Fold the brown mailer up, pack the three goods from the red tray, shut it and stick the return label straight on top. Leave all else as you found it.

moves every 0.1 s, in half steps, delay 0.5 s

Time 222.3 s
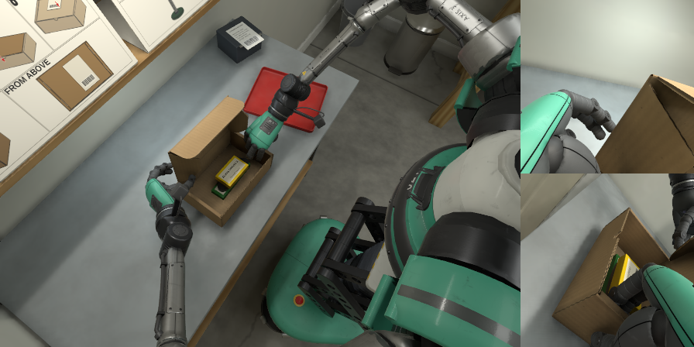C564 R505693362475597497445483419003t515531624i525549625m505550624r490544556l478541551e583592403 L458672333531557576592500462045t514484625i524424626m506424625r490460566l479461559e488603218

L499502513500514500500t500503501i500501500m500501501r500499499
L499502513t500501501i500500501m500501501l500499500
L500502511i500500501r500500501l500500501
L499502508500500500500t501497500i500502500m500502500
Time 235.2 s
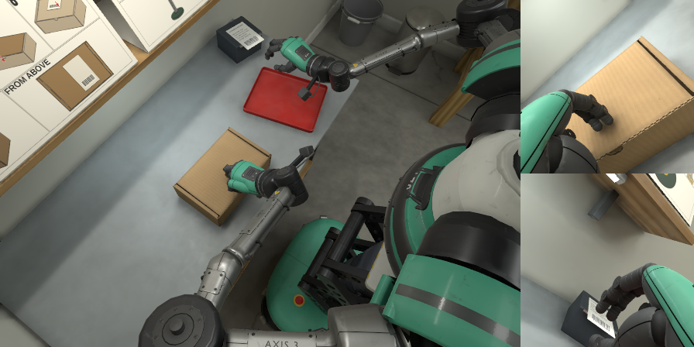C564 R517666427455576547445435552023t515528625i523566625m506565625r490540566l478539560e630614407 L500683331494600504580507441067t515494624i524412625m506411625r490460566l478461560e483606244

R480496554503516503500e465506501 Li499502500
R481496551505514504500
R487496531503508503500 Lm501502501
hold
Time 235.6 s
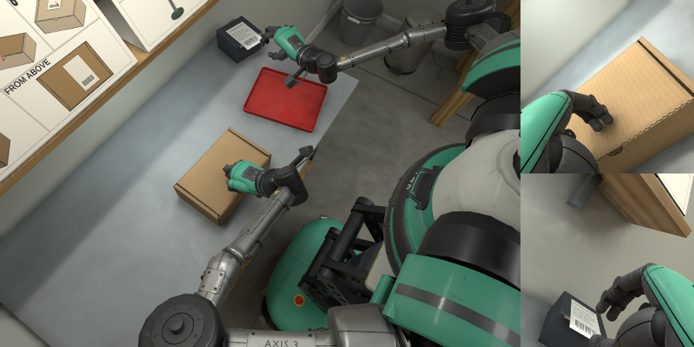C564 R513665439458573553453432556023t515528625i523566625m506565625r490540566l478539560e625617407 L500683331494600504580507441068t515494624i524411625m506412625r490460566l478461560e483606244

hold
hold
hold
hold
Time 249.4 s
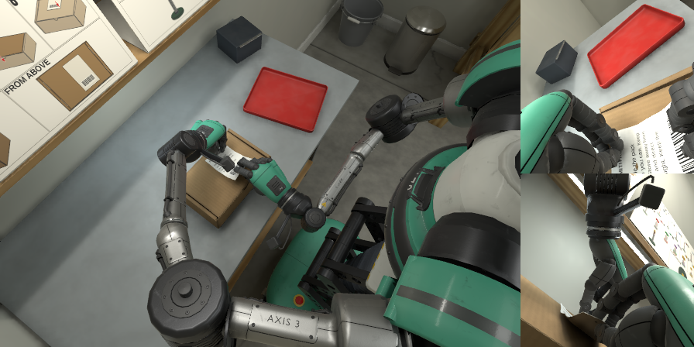C564 R495677340442555561453417530000t514541624i524554625m506553624r490543556l478542551e589656367 L479681356504599510463511408000t515457623i524449625m506450625r490459560l478460555e484606255

Rt501489500m500505501r500499507l501498505
Rl500500503 Ll500499499
Rl500500503
Rr500500502l500500502
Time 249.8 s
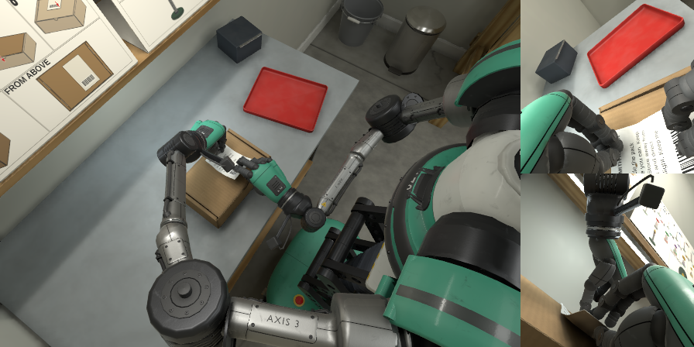C564 R495677340442555561453417530007t514536624i524559625m506558624r490542557l478542552e589656367 L479682356504599510463511408000t515456623i523450625m506451625r490458558l478459553e484606255

Rt500500501
Rt500501501r500500501
R500500500t500502501l501500501
R506500496t500503500 L502514501
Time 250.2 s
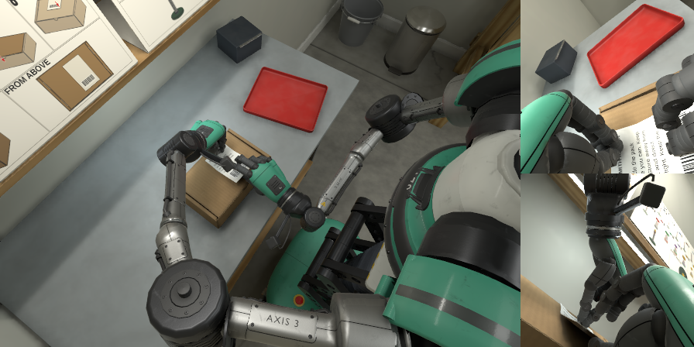C564 R495677340442554561453417530025t515524624i524564625m506564625r490540564l478540557e589656367 L479682356504599510463511408000t516456623i523450625m506451625r490457556l478458551e484606255

R515498489498498499500t500503500l500499501e502500505
R526496485496492498500t500503500
R531492483494486500500
R537492479490480498500
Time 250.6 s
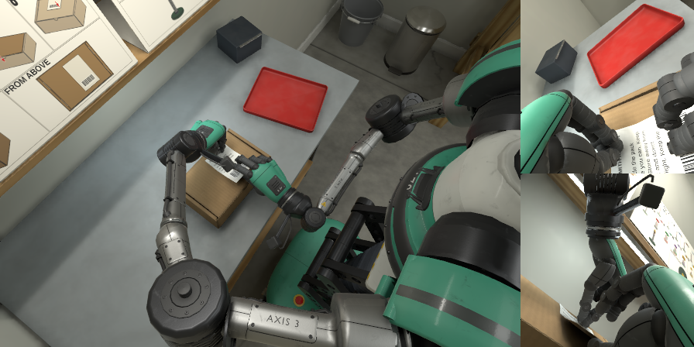C564 R495677340442554561453417530026t515524625i524564625m506564625r490540566l478540558e589656367 L479682356504599510463511408000t515456623i523450625m506451625r490457556l478458551e484606255

R537494479488478497500l501500500
R522498488492484499500
R508500497
hold
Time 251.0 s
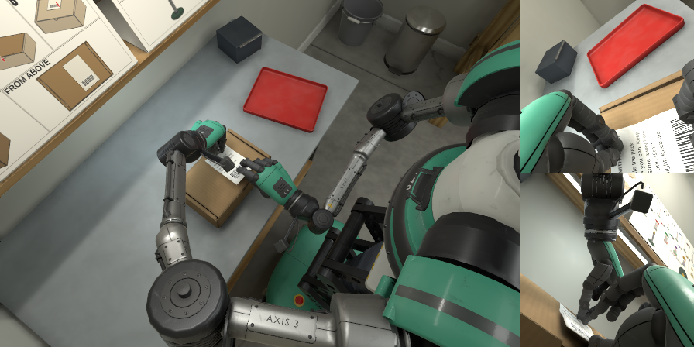C564 R499676337440556557451418530022t516528625i524564625m506564625r490540566l478539560e591656368 L479682356504599510463511408000t515456623i523450625m506451625r490457556l478458551e484606255

hold
hold
hold
R497500503
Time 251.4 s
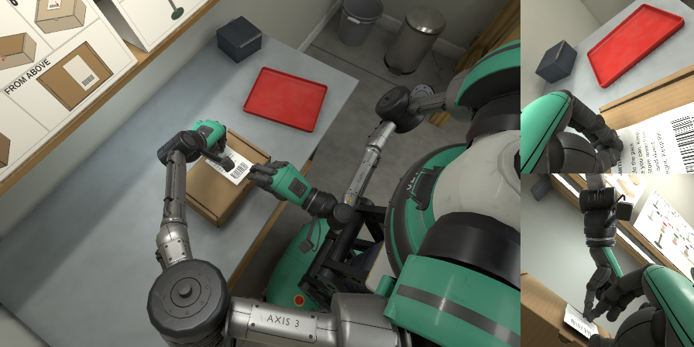C564 R505676332434560546447420528021t516528625i524564625m506564625r490540566l479539560e597655374 L479682356504599510463511408000t515456623i523450625m506451625r490457556l478458551e484606255

R496502505
hold
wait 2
R522498531495488496500t499495499i500506500m500506500e529476549 L505500498
R544496560490476494500t499491499i500510500m500510500e566448592 L511490494
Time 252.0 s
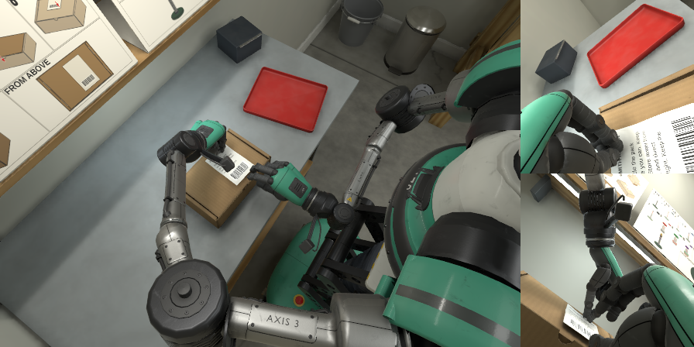C564 R505676332434560546447420528021t516528625i524564625m506564625r490540566l479539560e597655374 L479682356504599510463511408000t515456623i523450625m506451625r490457556l478458551e484606255

R555496577488472493500e586428605 L526488485
R552494578488474493500t500495500e588420591 L538496477i498508496
R543494583491484490500e582418573 L529510477
R537494589493494486500e575420555 L509518489
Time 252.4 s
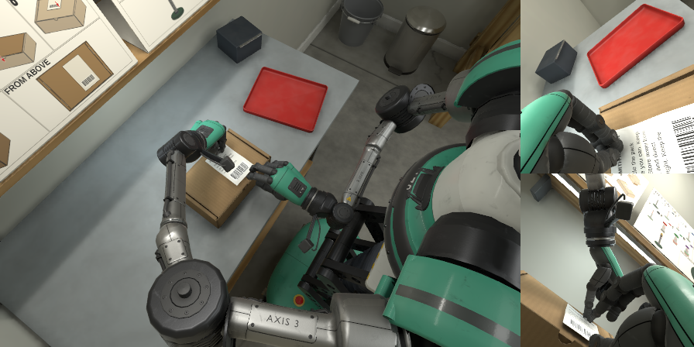C564 R505676333434560545447420528022t516528625i524565625m506565625r490540566l479539560e597655374 L479682356504599510463511408000t515456623i523450625m506451625r490457556l478458551e484606255

R530494595495500487500e571422543 L499514497500500500500
R528494600495500487500e569420533 L500508500
R525494601495500485500 L503498499
R524494592495500485500 L507488494
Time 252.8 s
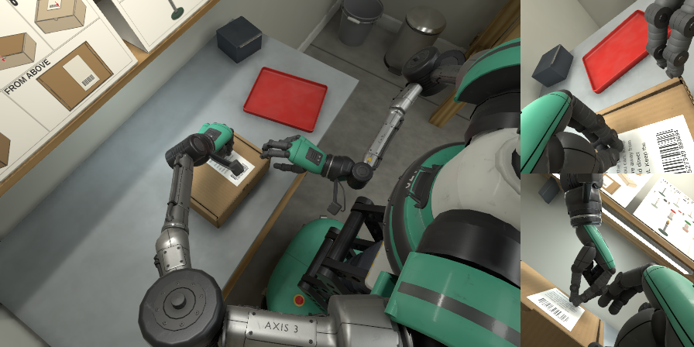C564 R516675349431567527437426524040t515519624i524574625m506574625r490540566l479539560e613642394 L485681353504599510463510408000t515456623i524450625m506451625r490457556l478458551e483603251

R517496557 L522488483
R507498520499500497500 L535496473i497508497
R502500501 L526512478e499490487
L508520490
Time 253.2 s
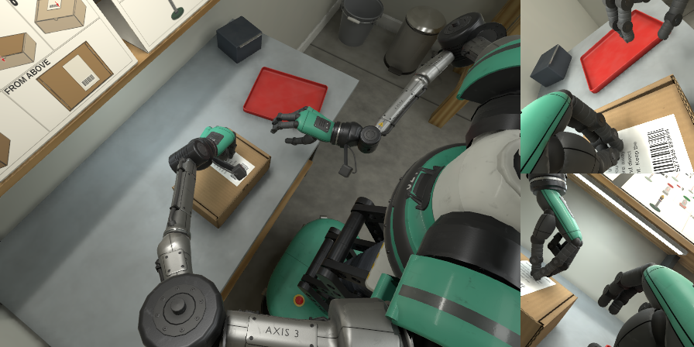C564 R523674369438575523430434526041t515519624i524574625m506574625r490540566l479539560e628625403 L486682352504599510463511408000t516456623i524450625m506451624r490457556l478458551e483603250

L500516500
L500508500
L503496497
L508486492
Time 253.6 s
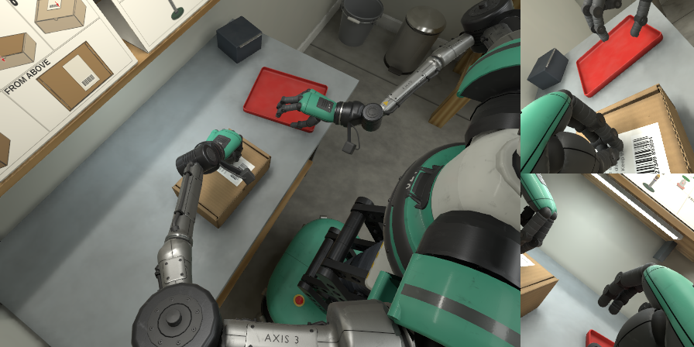C564 R527673379442579522426438528041t515519624i524574625m506574625r490540566l479539560e637615405 L491681348504599510463511408000t515456623i524450625m506451625r490457556l478458551e483601247

L522486483
L537498474
L528512479
L510520491
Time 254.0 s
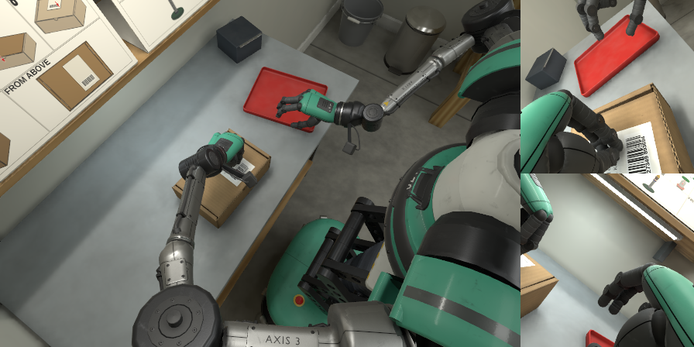C564 R527673379442579522426438528041t515519624i524574625m506574625r490540566l479539560e637615405 L491682348504599510463511408000t515456623i523449625m506451624r490457556l478458551e483601246

L501516498
L500506500
L500490500e499486502
L497470497t501487495
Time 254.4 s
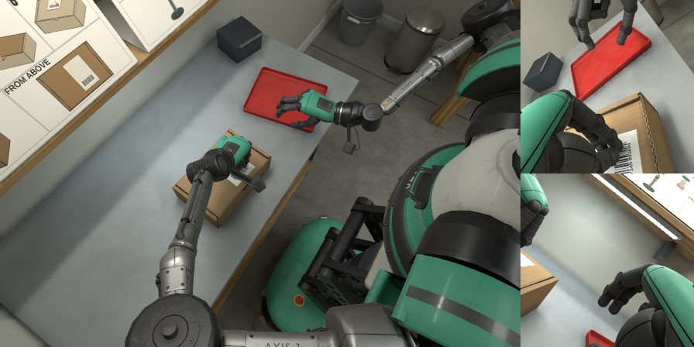C564 R527673379442579522426438528041t515519624i524574625m506574625r490540566l479539560e637615405 L496681344504599510463510408000t515456623i523450625m506451625r490457556l478458551e482598243

L485448485t501496498i500501499m500498499r500501502l501501502
L473438467t500512501i502485502m500486501r500502506l500501503
L460440446t499524502i501482501m501476501l501502507
L452452432t499524502i500483500m500480501l500501504e513488427
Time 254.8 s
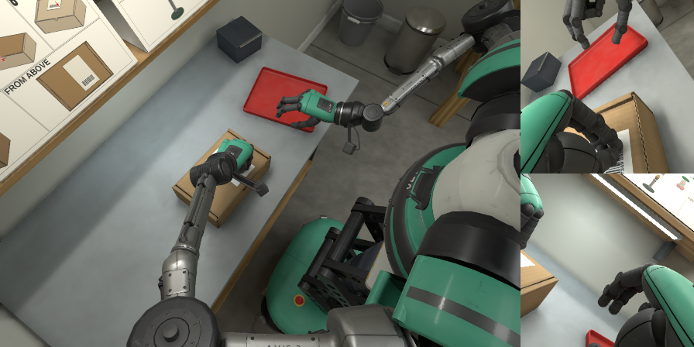C564 R527673379442579522426438528041t515519624i524574625m506574625r490540566l479539560e637615405 L497682343504599510463511408000t515456623i523449625m506451624r490457556l478458551e482599243

L446466421i499488498m500488500r500502503e518494425
L441476413i499493499r500501503l500500502e523502423
L441480408e526506426
L441482408e528506432
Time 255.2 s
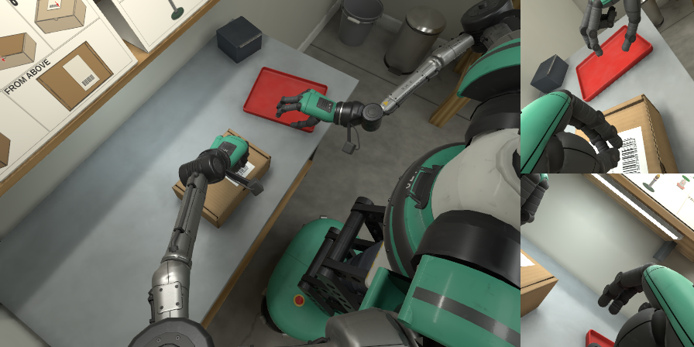C564 R527673379442579522426438528041t515519624i524574625m506574625r490540566l479539560e637615405 L493671339504599510463511408004t516461623i525442626m506443625r490459560l478459553e483594237

L439482407r500499501l500501501e531504437
L443482413e528502449
L464488446
L486496481
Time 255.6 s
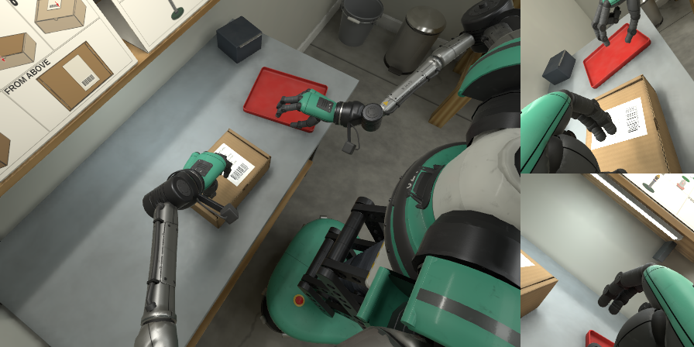C564 R527673379442579522426438528041t515519624i524574625m506574625r490540566l479539560e637614405 L481665322504599510463511408040t515481625i524426625m506426625r490461564l478460558e486593221

Ll501500500
hold
hold
hold
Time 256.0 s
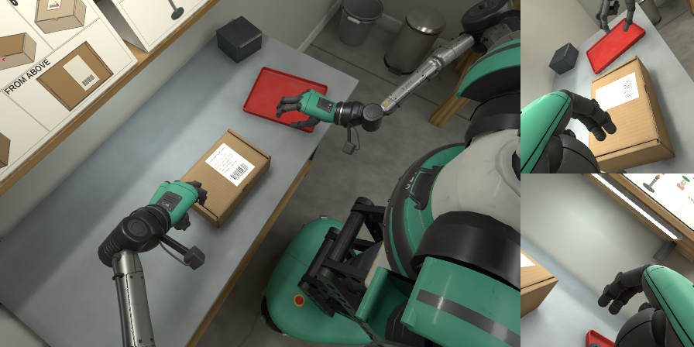C564 R527673379442579522426438528041t515519624i524574625m506574625r490540566l479539560e637615405 L469661303503599510463511408041t515481625i523426625m506426625r490460566l478461559e493594207

R501498498
R502498496
hold
hold
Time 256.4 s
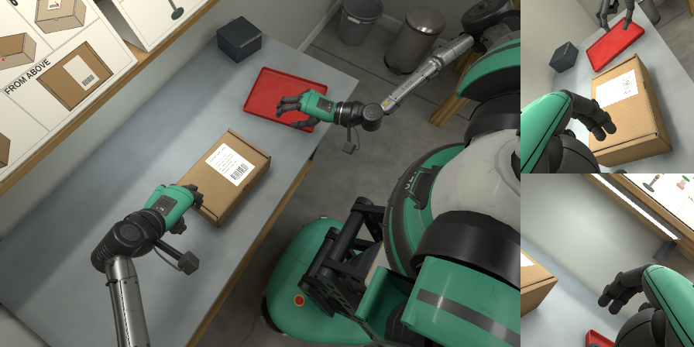C564 R527673379442579522426438528041t515519624i524574625m506574625r490540566l479539560e637615405 L468661303504599510463510408040t515481625i523426625m506426625r490460566l479461559e493594206

hold
hold
hold
hold
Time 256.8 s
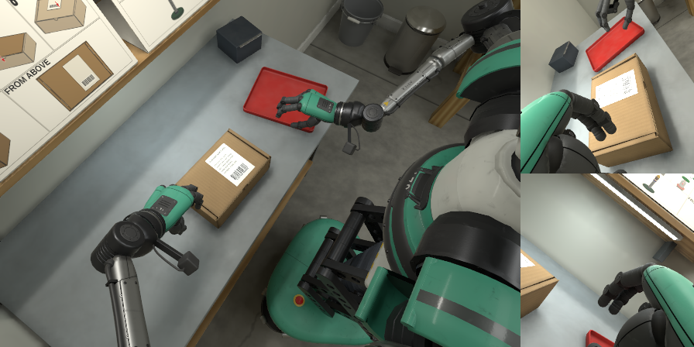C564 R527673379442579522426438528041t515519624i524574625m506574625r490540566l479539560e637615405 L468661302504599509463510408040t515481625i523426625m506426625r490460566l479461559e493594206

R500500500
hold
hold
hold
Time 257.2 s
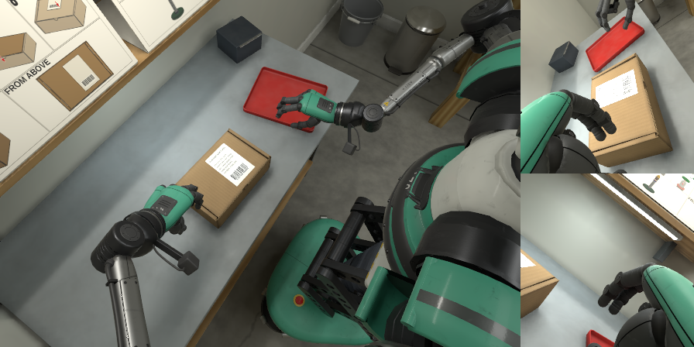C564 R527673379442579522426438528041t515519624i524574625m506574625r490540566l479539560e637615405 L468661302504599509463510408040t515481625i523426625m506426625r490460566l479461559e493594206

hold
hold
hold
hold
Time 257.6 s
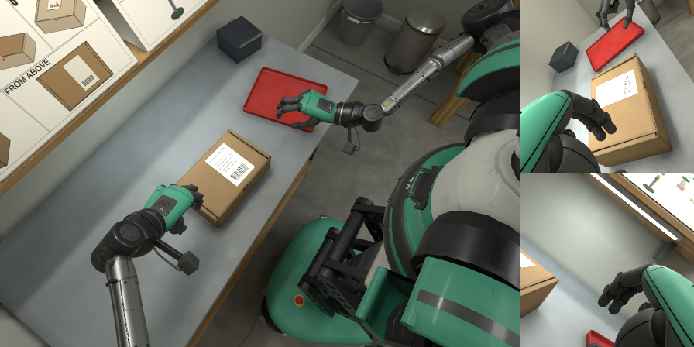C564 R527673379442579522426438528041t515519624i524574625m506574625r490540566l479539560e637615405 L468661302504599509463510408040t515481625i523426625m506426625r490460566l479461559e493594206

done
